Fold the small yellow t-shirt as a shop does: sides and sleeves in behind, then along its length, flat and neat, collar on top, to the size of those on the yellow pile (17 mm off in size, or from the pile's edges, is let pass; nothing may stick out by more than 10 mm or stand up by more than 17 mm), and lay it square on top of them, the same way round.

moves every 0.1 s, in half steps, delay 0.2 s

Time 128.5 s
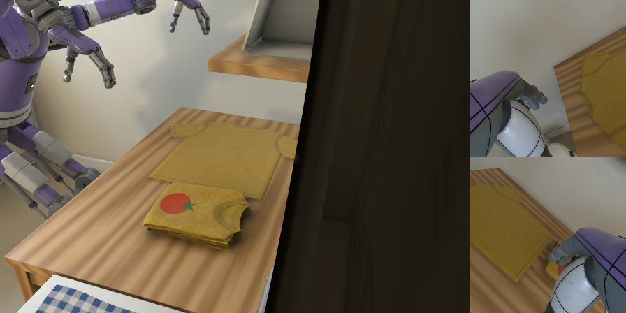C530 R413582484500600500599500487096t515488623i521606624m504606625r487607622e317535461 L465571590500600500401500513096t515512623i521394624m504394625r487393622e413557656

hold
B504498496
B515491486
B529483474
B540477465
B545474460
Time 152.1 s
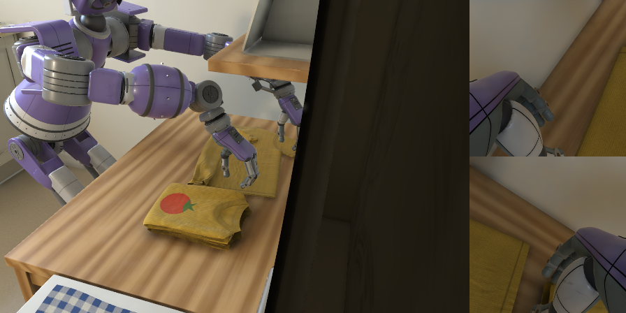C530 R507634456491600504592510461038t515520624i521573625m504573625r488574621e421567435 L547634506492599507429490570038t515480624i521427625m504427625r488427622e490584581

R479474492t500502500i500499500m500498500r500499500 L505502509t500498500i500501500m500502500
R470466486499496498500t500504500i500499500r500499500 L508504512497500499500t500495500i500502500
R463462483499496496500t501512497i500494499m500496499 L509504516497502497500t501486497i500508499m500505499
R460462481499496496500t500499500i500500501m500499500 L511506520t500501500i500500501m499500500
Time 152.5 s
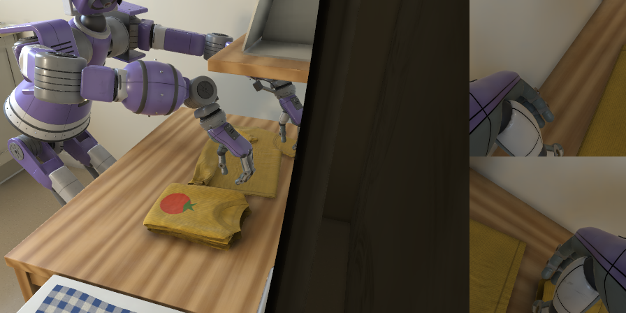C530 R503629454492600503592508463032t515524624i521571625m504571625r488571621e415564432 L548635508493600506429491570032t515476624i521429625m504429625r488430622e490584582

R458464482499496496500t500508498i500496499m500497499 L514508523499502498500t500492498i500505499m500504499
R456468481499496498500t499493502i500502501m500501501 L514508523497502497500t499508502i500497501m500499501
R450474474499496498500 L516508524
R444478470499496498500 L517508526497500497500
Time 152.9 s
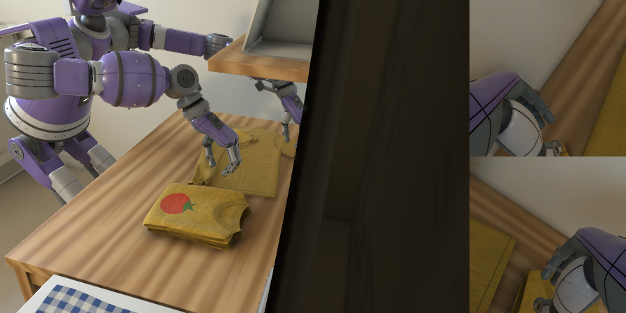C530 R494621450495600502594505465023t515530623i521568625m504568625r488570621e404561427 L551636512495600505430493572021t516469623i521433625m504432625r488430622e490586586

R434482464e426512478 L517508526497502497500
R426482459499498498500 L517508526497502497500
R422482454499498498500 L514508523
R419484450499496498500 L514508525497502499500
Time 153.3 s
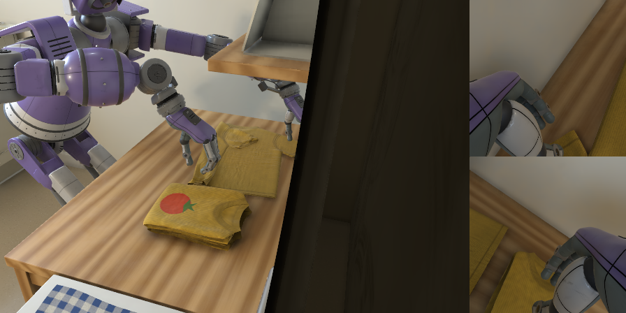C530 R480617442497600501594503467030t515525624i521570625m504569625r488570621e388563422 L555638518497600503431496572029t515475624i521431625m504431625r488430622e490587590

R420486452 L514506523497502497500
R425486455499498498500 L513506521
R432488459 L512506517499500498500
R443492466500498500500 L509504514497500499500
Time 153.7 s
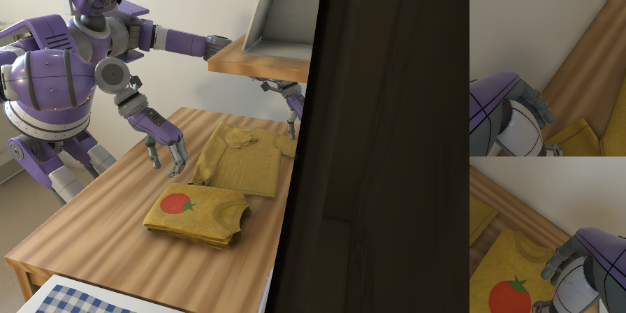C530 R463613432500600501595501469030t515525624i521570625m504570625r488570621e366567421 L558639523499600501432498573029t515475624i521431625m504431625r488430622e490589593

R458494474 L507504510
R474496485 L504502505
R487498492498500501500
R497500497
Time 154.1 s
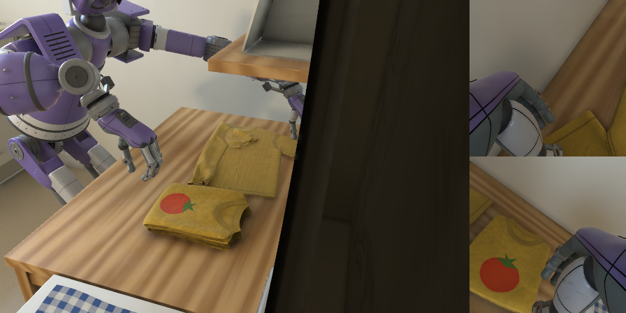C530 R453612426500600501595500470030t515525624i521570625m504570625r488570621e356571423 L559640525499600500432500573029t515475624i521431625m504431625r488430622e489589594

hold
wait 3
R499500498
R497500497502502499500
R496502495
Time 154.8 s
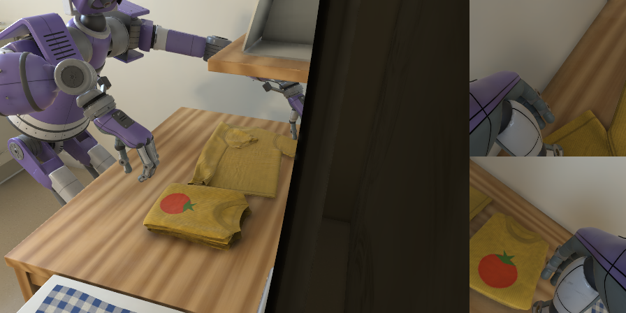C530 R453612425500600500595500470030t515525624i521570625m504570625r488570621e355571423 L559640525499600500432500573029t515475624i521431625m504431625r488430622e489589594

R496502493500502500500
R496502493500504500500
R493502492502504499500
R493502492502504499500
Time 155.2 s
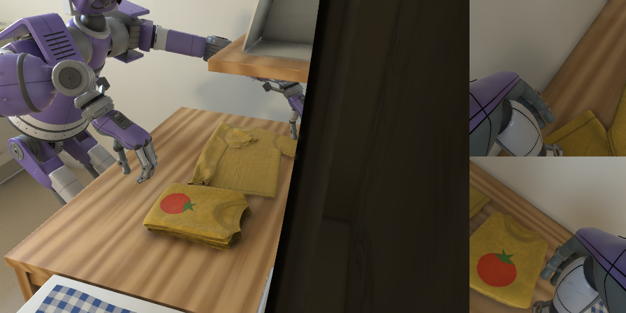C530 R452612424500600500595500469030t515525624i521570625m504570625r488570621e354572423 L559640525499600500432500573029t515475624i521431625m504431625r488430622e489589594

R493504492502506499500
R493504490504506499500
R493506490504506499500
R495508491503506497500
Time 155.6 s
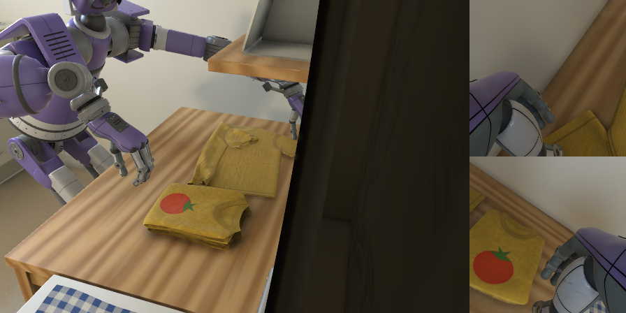C530 R451613423501600502594500465030t515525624i521570625m504570625r488570621e352573424 L559640525499600500432500573029t515475624i521431625m504431625r488430622e489589594

R496508493503506497500
R494510494506506498500e492508502
R496510495506504498500e493508504
R499512498506504498500e495506504
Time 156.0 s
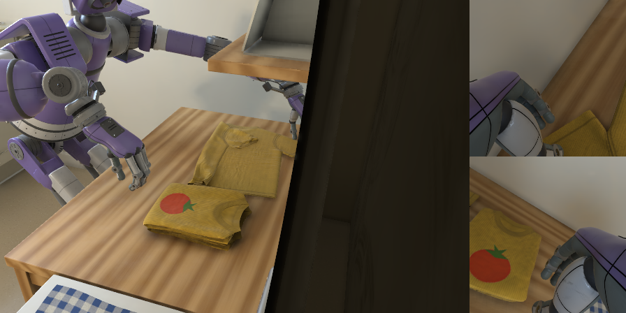C530 R449614421503600505592499461030t515525624i521570625m504570625r488570621e350574425 L559640525499600500432500573029t515475624i521431625m504431625r488430622e490589594

R503512501508504498500e495504504
R503514503507504496500e497504503
R506514504507502496500e499502503
R509514510510502497500e502500499
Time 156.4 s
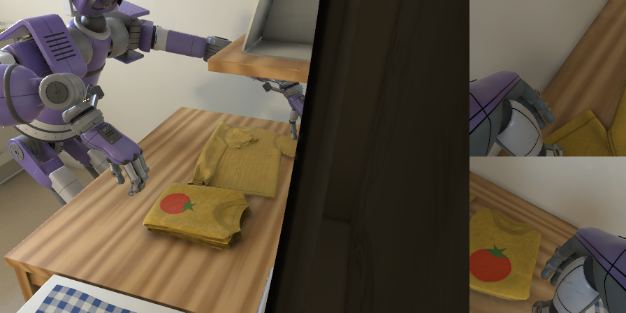C530 R449617421505599510591500458030t515525624i521570625m504570625r488570621e350575425 L559640525499600500432500573029t515475624i521431625m504431625r488430622e490590594

R514514512510500497500e508496498
R518514515508500498500e511494496
R521512519507498496500e515492493
R524510522507496496500e517488495
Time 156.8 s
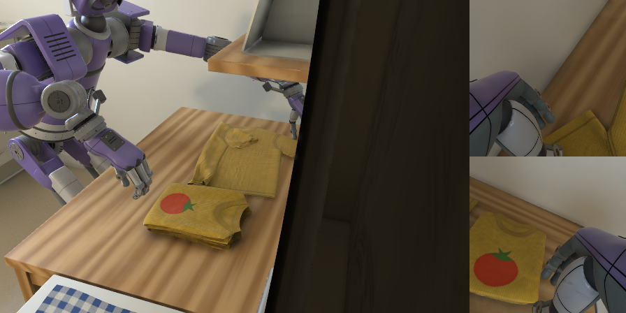C530 R452620423507598517590500457030t515525624i521570625m504570625r488570621e351574424 L559640525500600500432500573029t515475624i521431625m504431625r488430622e490589594

R527510525507496496500e525594500 Le499498498
R528510529508496498500e529606499 Le500500500
R534512535508494498500e535612499 Le500500500
R541510542507490496500e542608499 Le500500500
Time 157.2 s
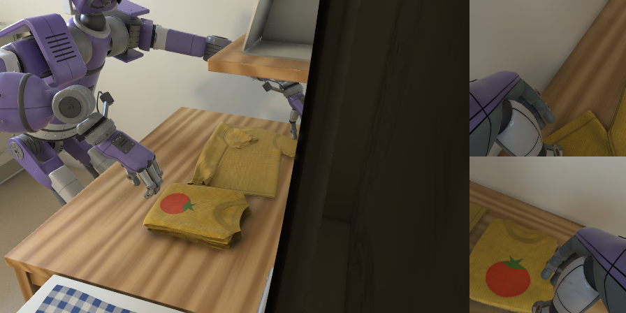C530 R456622427509597521591500459030t515525624i521570625m504570625r488570621e355573423 L559640525499600500432500573029t515475624i521431625m504431625r488430622e489589594

R534504535505490496500e536600501 Le500500500
R529498531501492497500e532592502 Le500500500
R527498531499492498500e534586502 Le500500500
R529496531497492499500e534482493
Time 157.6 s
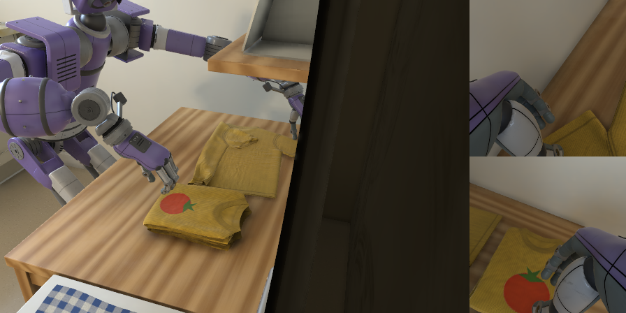C530 R464623435509596526594501465030t515525624i521570625m504570625r488570621e363576422 L559640525499600500432500573029t515475624i521431625m504431625r488430622e489589594

R525496526498492501500e534570502 Le500500500
R524492524496492501500e532574502 Le500500500
R519498521496492501500e530480497 L500500500
R521490519494492500500e528534502 Le501504502
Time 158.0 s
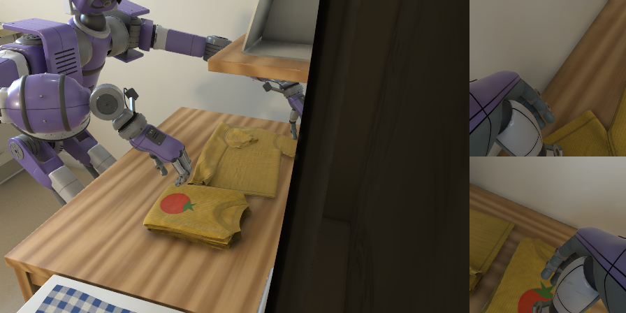C530 R470623442507597525596501471030t515525624i521570625m504570625r488570621e371577421 L559640525499600500432500573029t515475624i521431625m504431625r488430622e489589594

R518488515492492501500e525486498
R514496510490494503500e526516502
R514488506490496501500e523516501
R509498503490496503500e519496500
